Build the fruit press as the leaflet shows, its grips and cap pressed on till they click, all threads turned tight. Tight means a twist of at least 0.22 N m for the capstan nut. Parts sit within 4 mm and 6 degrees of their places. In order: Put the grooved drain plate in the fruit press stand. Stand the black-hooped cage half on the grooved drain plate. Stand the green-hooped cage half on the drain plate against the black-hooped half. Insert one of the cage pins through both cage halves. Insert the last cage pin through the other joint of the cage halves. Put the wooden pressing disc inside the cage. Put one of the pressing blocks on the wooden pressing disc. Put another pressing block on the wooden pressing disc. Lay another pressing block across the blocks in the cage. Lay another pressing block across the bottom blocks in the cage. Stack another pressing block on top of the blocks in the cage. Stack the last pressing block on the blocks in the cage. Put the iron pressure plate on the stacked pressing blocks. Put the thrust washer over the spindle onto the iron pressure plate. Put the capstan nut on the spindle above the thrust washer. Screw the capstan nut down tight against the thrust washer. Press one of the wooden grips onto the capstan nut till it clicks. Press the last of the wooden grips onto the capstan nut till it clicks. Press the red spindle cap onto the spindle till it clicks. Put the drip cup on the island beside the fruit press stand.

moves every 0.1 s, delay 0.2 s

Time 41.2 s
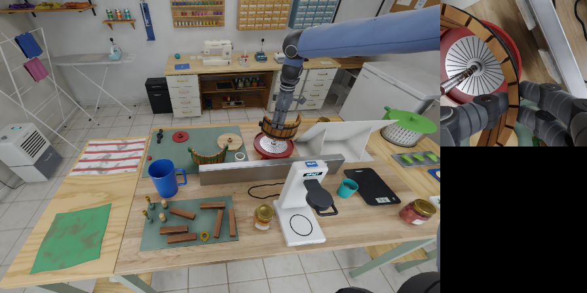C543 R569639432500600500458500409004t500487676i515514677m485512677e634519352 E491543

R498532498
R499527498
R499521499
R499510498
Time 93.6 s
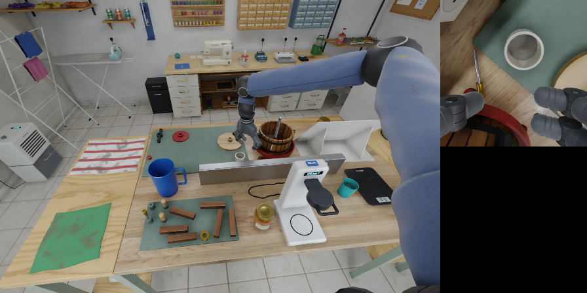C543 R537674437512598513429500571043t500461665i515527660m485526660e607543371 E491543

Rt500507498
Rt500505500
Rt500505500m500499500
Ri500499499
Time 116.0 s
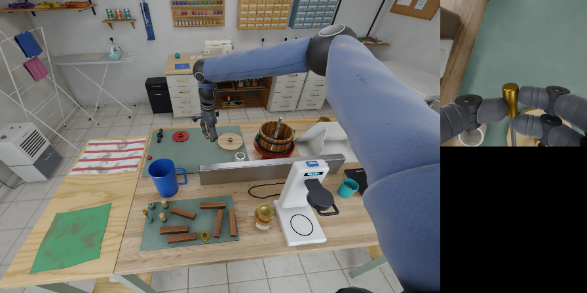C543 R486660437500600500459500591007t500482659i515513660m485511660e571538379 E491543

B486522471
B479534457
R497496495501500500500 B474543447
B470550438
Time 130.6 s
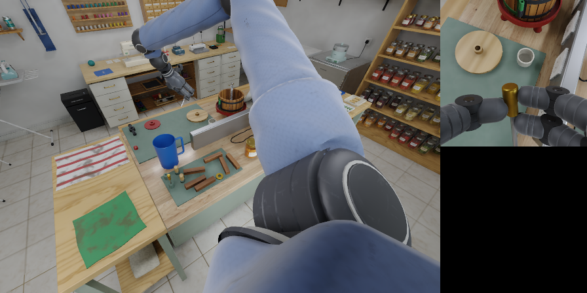C543 R455629494533584542580499439007t500483658i515513660m485511660e513514409 E447543

R522508534514500491500e488531506
R523509532514500491500e487533506
R522509531514500491500e489535505
R522509529514499491500e493541507
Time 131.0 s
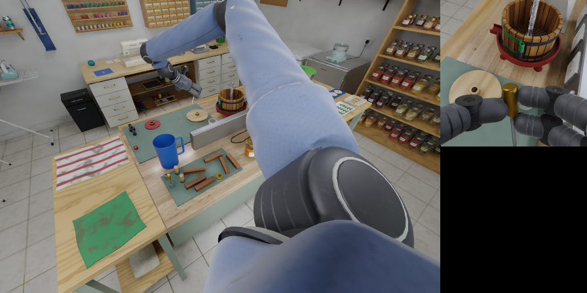C543 R465634510544570556579499439007t500483658i515513660m485511660e510525412 E447543

R522509528514499491500e492538505
R523509526514500491500e491538503
R522509525513500492500e493542504
R522509524513499492500e499544504
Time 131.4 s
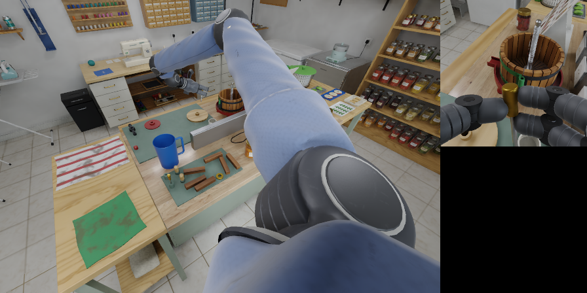C543 R476638524552552567579499439007t500483658i515513660m485511660e508538413 E447543

R522509523513499492500e499544503
R521509521512499492500e499543501
R521508520512499492500e499542499
R521508519512499492500e499542498
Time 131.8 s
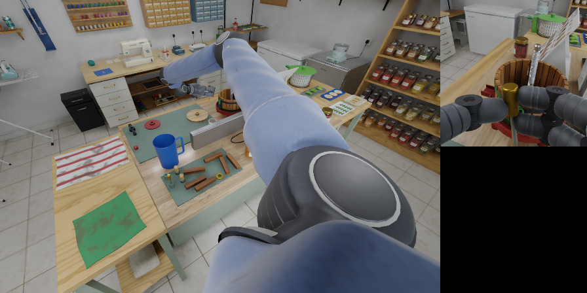C543 R486642535558534574579499439007t500483658i515513660m485511660e509554415 E447543

R521509519512499493500e499541497
R519509516511499493500e495537496
R518507514510500494500
R510503507506499497500
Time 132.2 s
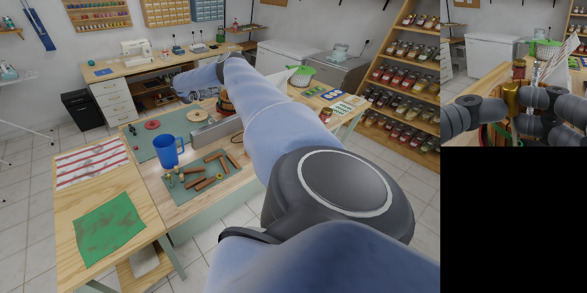C543 R495645545561515578579499439007t500483658i515513660m485511660e510568414 E447543

R502500501503499499500
hold
Rm500497499
hold
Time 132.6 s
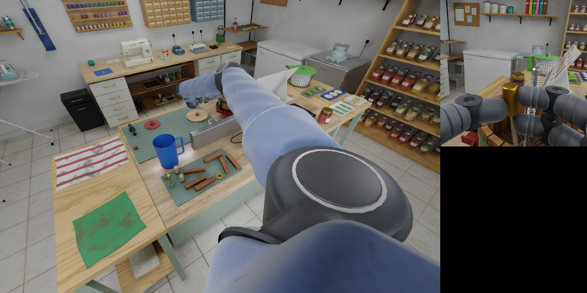C543 R499647548561507579579499439006t500483658i515512660m485511660e508572413 E447543

hold
hold
R499498497
hold
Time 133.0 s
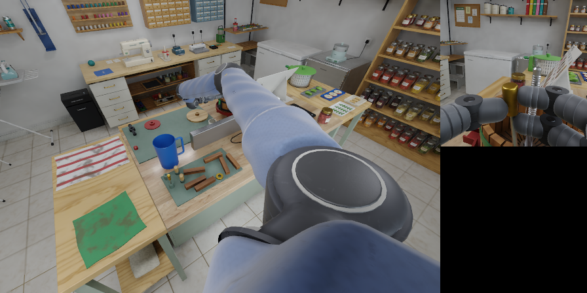C543 R499647549561507579579500439006t500483658i515512660m485511660e508572413 E447543

hold
hold
R502498496501500502500
R502498495501500504500
R503499494501500505500
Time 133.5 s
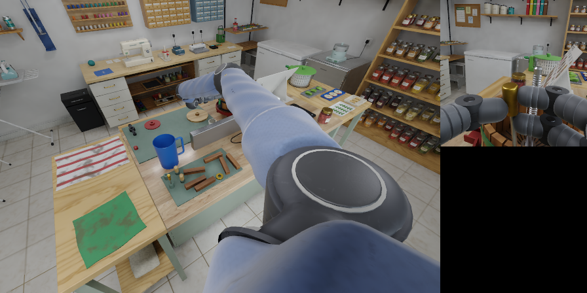C543 R498648548561507579579500439006t500483658i515512660m485511660e509572413 E447543

R503499493502500505500
R504499493502500505500
R502499494501500505500
R502499494501500505500
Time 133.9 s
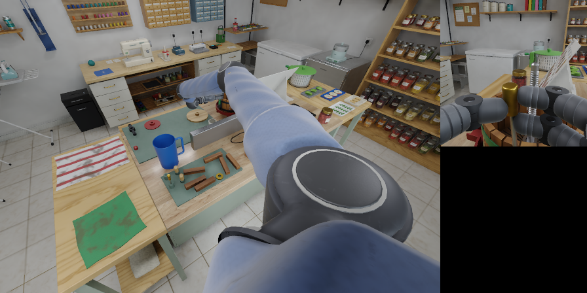C543 R499648547560509579579507439006t500483658i515512660m485511660e513570414 E447543

R502499494502500504500
hold
R501498497500500501500
hold
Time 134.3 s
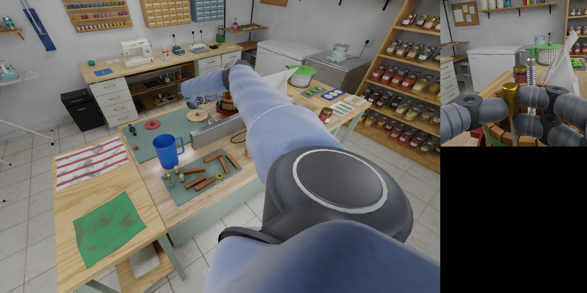C543 R500649545559511580579513440006t500483658i515512660m485511660e516570415 E447543

hold
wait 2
R501497497
hold
hold
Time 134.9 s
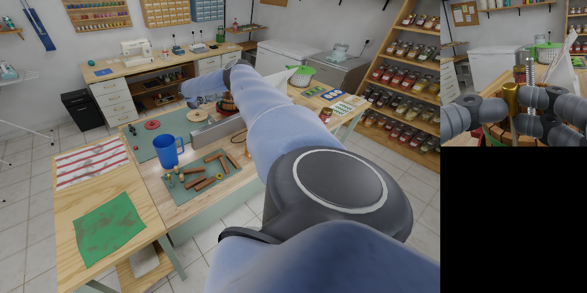C543 R500649545559512580579514440006t500483658i515512660m485511660e517569415 E447543

hold
R501499498
R501501499
R502502500
R502502500
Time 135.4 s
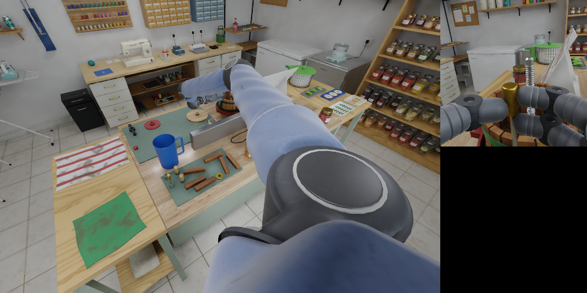C543 R500649545559512580579514440006t500483658i515512660m485511660e516570415 E447543

R502502499
R501502497
R501503497
R501503497
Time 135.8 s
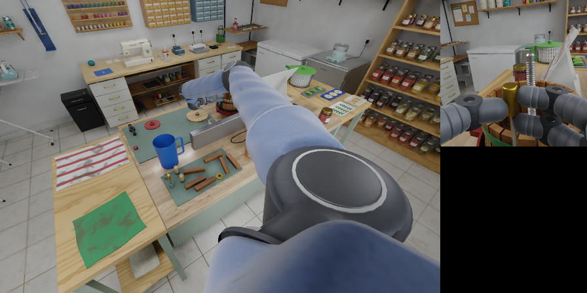C543 R501651546559512580579514440006t500483658i515512660m485511660e516571414 E447543

R501502498
hold
hold
R500497497
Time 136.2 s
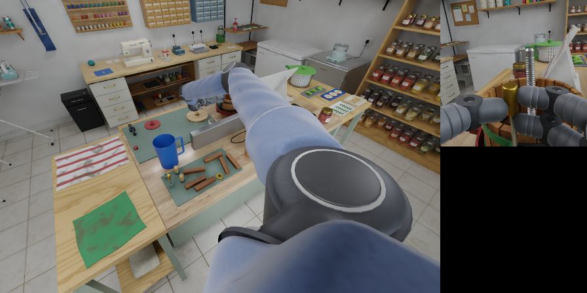C543 R501653546559512580579513440006t500483658i515512660m485510660e515572414 E447543

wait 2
R501499498
R500501499
R500503499
R499503499
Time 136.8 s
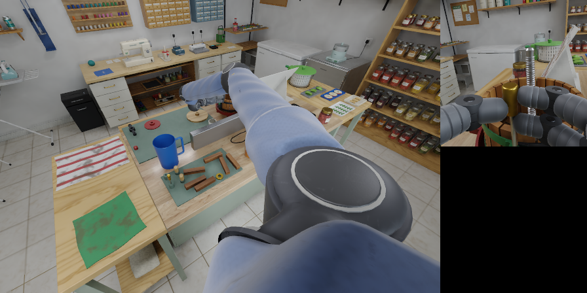C543 R501654546559512580579513440006t500483658i515512660m485510660e514572414 E447543

R500503498
R500503498
R501502498
hold
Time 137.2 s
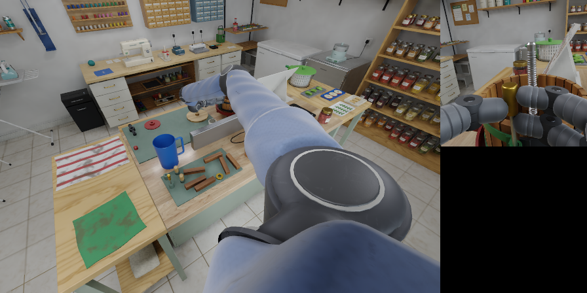C543 R500656547559512580579513440006t500483658i515512660m485510660e513574414 E447543

hold
hold
R500500497
R500502497
R500504497
